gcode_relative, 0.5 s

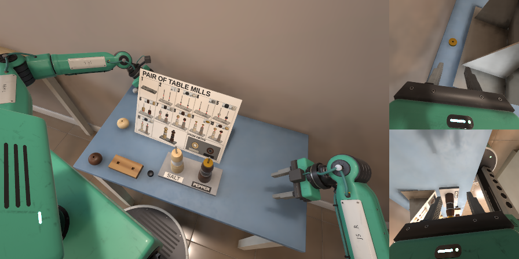R 483 -342 182, -22 45 -87, -90 -44 0, 60. L 631 291 92, 26 -64 -72, -92 -38 1, 51. Base. Camera 158 -213 806, 46 28 -84, 57 -82 4

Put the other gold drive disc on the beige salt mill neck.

T1 G91 G1 X0.1 Y0.1 Z0.0
T2 G91 G1 X33.6 Y-60.5 Z-26.2 A-0.3 B-0.2 C-0.9 S51.1
